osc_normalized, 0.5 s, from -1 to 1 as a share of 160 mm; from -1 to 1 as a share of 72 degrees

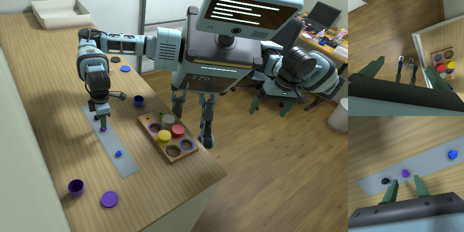R 393 -496 63, 0 0 -100, 92 39 0, 42. L 487 112 282, 0 0 -100, 0 -100 0, 110. Base. Camera 1061 -338 791, -70 14 -70, 4 99 16

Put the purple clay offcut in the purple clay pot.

[-0.012, 0.005, -0.208, 0.000, 0.000, 0.000, 0.24, 0.000, 0.000, 0.000, 0.000, 0.000, 0.000, -1.00, 0.000, 0.000, 0.000]
